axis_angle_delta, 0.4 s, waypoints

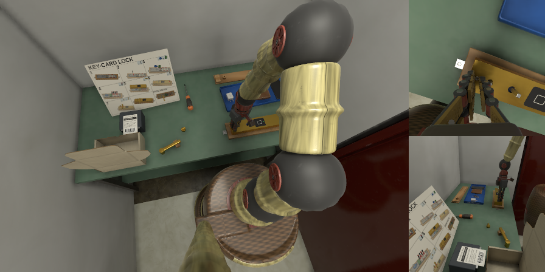R 418 -55 76, 0 0 -100, 42 -91 0, 7. Base. Camera 32 181 939, 38 -7 -92, -17 -99 0

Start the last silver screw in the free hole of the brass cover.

position: 0.0 0.4 -0.2; rotation: 0.00 0.00 -1.00 40.3; gripper: 0.0
base: 0.0 0.0 0.0
